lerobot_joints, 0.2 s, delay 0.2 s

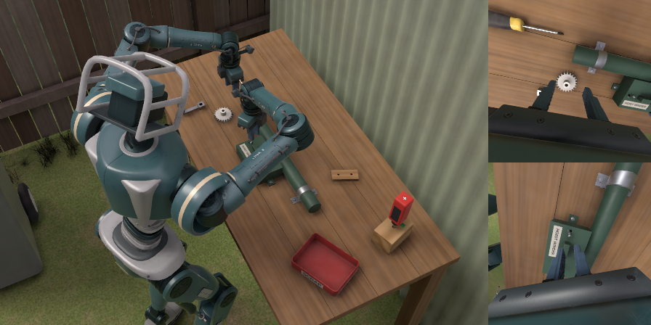R joints 101 10 -114 86 -76 70 -25, 462 -3 112, -1 -1 -100, 99 11 -1, 18. L joints 100 30 -111 75 -78 77 -160, 556 187 132, 0 0 -100, -37 -93 0, 52. Torso joints 442. Base. Camera -491 -907 1678, 43 43 -80, 68 -73 -3
{"right_j1.pos": 101.5, "right_j2.pos": 9.7, "right_j3.pos": -113.9, "right_j4.pos": 85.9, "right_j5.pos": -76.1, "right_j6.pos": 70.1, "right_j7.pos": -25.2, "right_grip.pos": 17, "left_j1.pos": 99.6, "left_j2.pos": 29.9, "left_j3.pos": -111.4, "left_j4.pos": 75.0, "left_j5.pos": -77.6, "left_j6.pos": 76.5, "left_j7.pos": -159.6, "left_grip.pos": 48, "t1.pos": 441.9, "forward.pos": 0.0, "left.pos": 0.0, "turn_left.pos": 0.0}

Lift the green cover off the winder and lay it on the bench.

{"right_j1.pos": 97.9, "right_j2.pos": 6.0, "right_j3.pos": -114.9, "right_j4.pos": 82.4, "right_j5.pos": -78.2, "right_j6.pos": 67.7, "right_j7.pos": -24.5, "right_grip.pos": 17, "left_j1.pos": 99.6, "left_j2.pos": 29.9, "left_j3.pos": -111.4, "left_j4.pos": 75.0, "left_j5.pos": -77.6, "left_j6.pos": 76.5, "left_j7.pos": -159.6, "left_grip.pos": 48, "t1.pos": 442.0, "forward.pos": -0.2, "left.pos": 0.0, "turn_left.pos": 0.0}
